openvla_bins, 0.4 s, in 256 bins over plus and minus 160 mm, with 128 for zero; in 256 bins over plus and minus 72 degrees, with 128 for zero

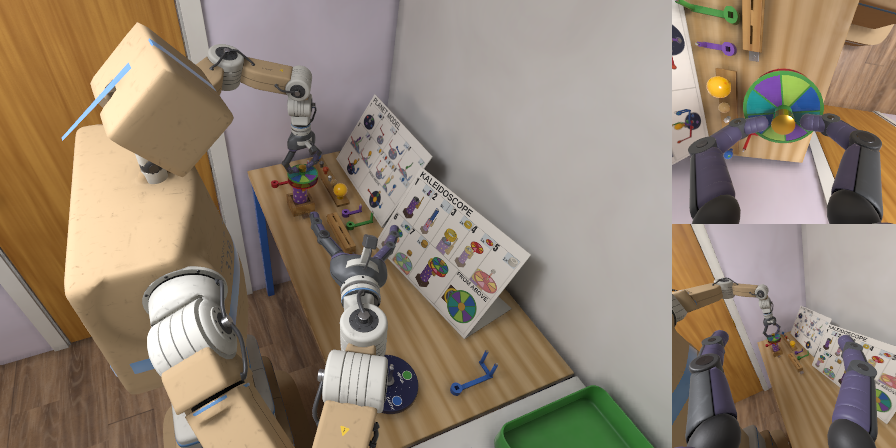R 34 2 807, -2 -65 76, 97 16 16, 126, tips 0 -74 146, 0 74 147. L -108 -174 1458, -2 71 70, -84 37 -40, 33, tips 0 25 130, 0 -25 131. Base. Camera 1098, 2 -71 -70

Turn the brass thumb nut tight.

128 128 128 128 128 128 255 128 128 128 128 128 128 128 128 128 128 128 128 45 128 124 128 128 133 128 128 128 128
